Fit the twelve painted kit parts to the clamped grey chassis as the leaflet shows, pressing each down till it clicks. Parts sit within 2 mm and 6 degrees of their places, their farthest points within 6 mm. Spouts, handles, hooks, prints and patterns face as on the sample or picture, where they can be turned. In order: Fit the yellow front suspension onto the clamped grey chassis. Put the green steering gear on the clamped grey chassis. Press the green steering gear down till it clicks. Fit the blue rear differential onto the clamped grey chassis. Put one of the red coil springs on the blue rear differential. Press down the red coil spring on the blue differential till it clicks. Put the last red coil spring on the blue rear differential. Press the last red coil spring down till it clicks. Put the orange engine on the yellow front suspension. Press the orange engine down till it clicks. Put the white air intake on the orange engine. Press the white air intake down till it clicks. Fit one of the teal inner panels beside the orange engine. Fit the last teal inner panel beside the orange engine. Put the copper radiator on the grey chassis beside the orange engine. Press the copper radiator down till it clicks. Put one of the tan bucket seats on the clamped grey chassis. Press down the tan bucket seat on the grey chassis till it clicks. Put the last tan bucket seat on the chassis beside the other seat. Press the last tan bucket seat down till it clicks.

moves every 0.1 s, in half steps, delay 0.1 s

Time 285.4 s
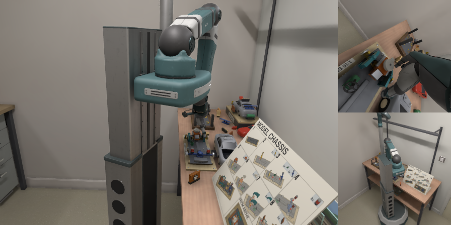C518 R549611521528595488506510599054t515499624i515594625m506543574e542467508

R573418449495526503500
R583424437493530502500
R587432427492530503500
R585438420490528502500
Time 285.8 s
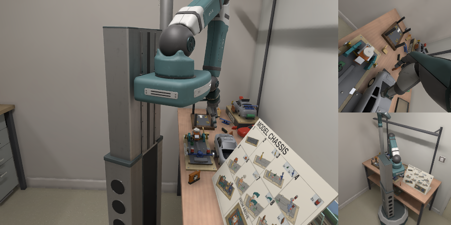C518 R562596512524595481523514596054t515499624i515594625m506543574e548453495

R585440414490528502500
R580442408492530503500
R575442401492530503500
R566442396492530503500
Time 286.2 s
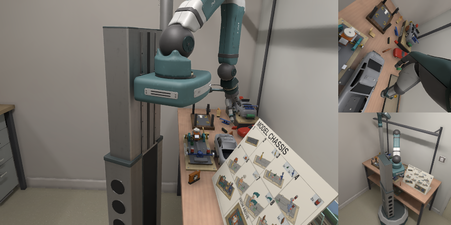C518 R580582492515594470544521587054t515499624i515594625m506543574e551437470

R559444392493530505500
R553444387493530505500
R547446382493530502500
R538450377494530500500
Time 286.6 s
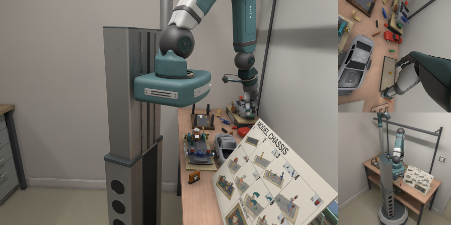C518 R591570470504593464562526574054t515499624i515594625m506543574e546428453

R528454373494530500500
R518460370496532499500
R509466367496534499500
R499470364497536500500
